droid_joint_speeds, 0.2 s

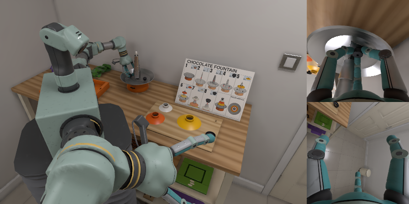R joints 95 116 -35 135 -88 92 -126, 258 -403 447, 80 19 -57, 46 -81 36, 142, tips 0 -82 147, 71 41 147, -71 41 147. L joints 27 85 -30 63 130 -95 -76, 372 679 93, 19 -18 -97, -18 96 -21, 19, tips 0 18 146, 15 -10 145, -14 -9 146. Torso joints 411. Camera 103 -636 820, 26 76 -59, 95 -32 0

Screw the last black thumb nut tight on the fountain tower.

[0.00, 0.00, 0.00, 0.00, 0.00, 0.00, 0.00, 0.00, 0.000, 0.000, 0.000, 0.000, 0.000, 0.000, 0.000, 0.000, 0.000, 0.11, -0.04, -0.02, -0.04, -0.03, -0.12, 0.54, 0.96, 0.000, 0.091, 0.050, 0.087, -0.119, 0.080, -0.144, -0.039, 0.090, 0.000]
